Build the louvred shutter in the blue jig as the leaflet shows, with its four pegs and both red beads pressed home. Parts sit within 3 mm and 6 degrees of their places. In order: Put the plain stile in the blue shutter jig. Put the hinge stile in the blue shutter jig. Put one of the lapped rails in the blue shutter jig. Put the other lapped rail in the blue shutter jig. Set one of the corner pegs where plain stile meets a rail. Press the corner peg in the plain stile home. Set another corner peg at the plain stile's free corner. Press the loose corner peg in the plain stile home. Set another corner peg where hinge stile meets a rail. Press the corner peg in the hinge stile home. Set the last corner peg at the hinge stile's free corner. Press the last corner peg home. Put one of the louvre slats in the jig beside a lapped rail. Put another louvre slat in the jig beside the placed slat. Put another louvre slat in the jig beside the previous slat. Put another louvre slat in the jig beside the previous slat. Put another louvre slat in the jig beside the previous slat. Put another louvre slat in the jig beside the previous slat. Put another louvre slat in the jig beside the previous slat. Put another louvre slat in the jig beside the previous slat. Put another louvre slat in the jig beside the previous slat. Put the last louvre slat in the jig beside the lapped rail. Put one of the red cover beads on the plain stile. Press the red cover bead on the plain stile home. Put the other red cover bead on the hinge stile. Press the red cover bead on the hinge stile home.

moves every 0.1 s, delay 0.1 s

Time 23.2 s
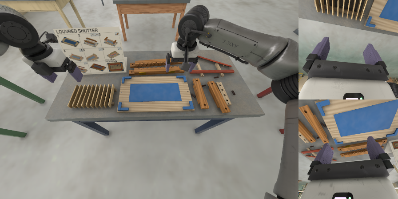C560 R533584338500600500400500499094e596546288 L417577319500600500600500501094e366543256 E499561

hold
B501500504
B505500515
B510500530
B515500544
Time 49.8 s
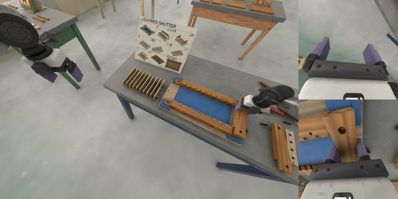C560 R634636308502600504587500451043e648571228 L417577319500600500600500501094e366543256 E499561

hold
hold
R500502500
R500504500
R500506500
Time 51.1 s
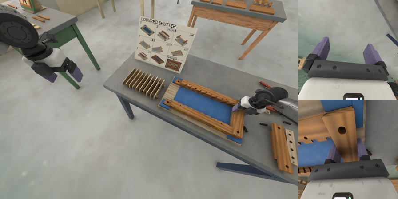C560 R634641308500600501587500451043e648572230 L417577319500600500600500501094e366543256 E499561

R500506501
R499506501
R499505501
R500502501
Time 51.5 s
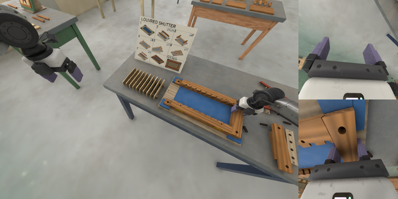C560 R634644308500600500587500451043e647573231 L417577319500600500600500501094e366543256 E499561

hold
hold
E491500
E469499
E441498
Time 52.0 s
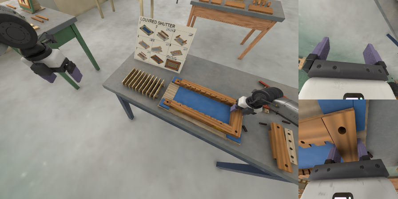C560 R633644311500600500588500452043e647573234 L416577317500600500600500503094e366543254 E498561

E424497
E429497
hold
hold
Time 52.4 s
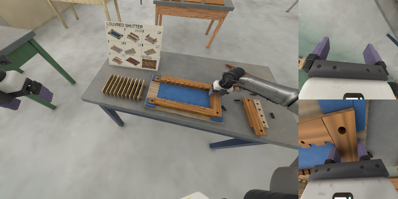C559 R606644345500600500598500479043e641573275 L396577291500600500595500531094e366543216 E482560

hold
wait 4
R500501500500500500512
hold
hold
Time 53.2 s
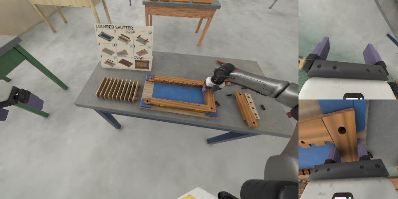C559 R601644350500600500599500484043e639573282 L393577286500600500594500535094e367543209 E479560

R500499500
R500493500
R501485500
R504475499
